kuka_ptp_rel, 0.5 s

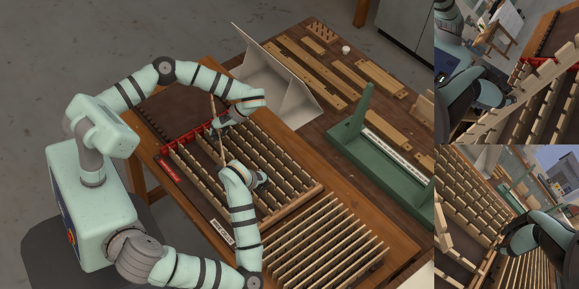R joints 57 38 -31 121 89 -132 100, 484 -108 152, 0 0 -100, 99 17 0, 19, tips 13 24 105, 18 55 105, 3 56 105. L joints 108 35 -107 63 -95 137 -25, 489 147 136, -4 1 -100, 96 -26 -4, 2, tips 13 -31 105, 18 -45 106, 4 -46 105. Torso joints 249. Base. Camera -51 -904 1585, 28 55 -78, 89 -46 0

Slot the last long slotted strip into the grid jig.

R: PTP_REL {A1 -0.09, A2 0.07, A3 0.02, A4 0.12, A5 -0.05, A6 0.03, A7 -0.01}
R: GRIP(19.3)
L: PTP_REL {A1 -6.25, A2 0.14, A3 13.07, A4 4.19, A5 9.44, A6 -10.91, A7 34.01}
L: GRIP(0.1)
L: SET_thumb({thumb_x 1.3, thumb_y 0.2, thumb_z -0.5})
